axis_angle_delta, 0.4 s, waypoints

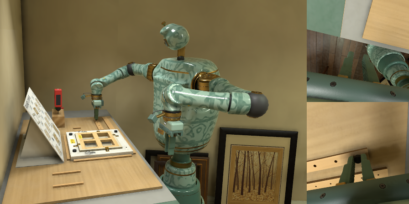R 325 -517 923, 0 -1 -100, -18 -98 1, 15. L 358 391 1045, 0 0 -100, -16 -99 0, 21. Base. Camera 925 1208 1450, -50 -84 -22, -86 50 5

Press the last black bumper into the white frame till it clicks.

right position: 1.0 13.9 2.5; rotation: -0.01 1.00 0.02 0.1; gripper: 0.0
left position: 0.0 0.0 0.0
base: 0.0 0.0 0.0
